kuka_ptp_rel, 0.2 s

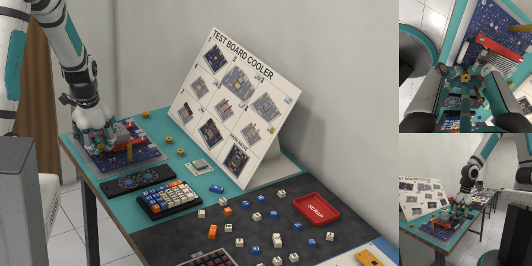R joints 14 24 125 -15 21 87, 507 -135 57, 16 -13 -98, 3 -99 14, 27, tips 0 -22 147, 20 -7 147, 13 17 147, -12 17 147, -20 -7 147. Torso joints 708. Base. Camera -953 -409 1085, 83 1 -56, 3 -100 4

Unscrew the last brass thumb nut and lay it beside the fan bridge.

PTP_REL {A1 0.01, A2 0.29, A3 -0.02, A4 -0.26, A5 -0.33, A6 9.40}
GRIP(27.1)
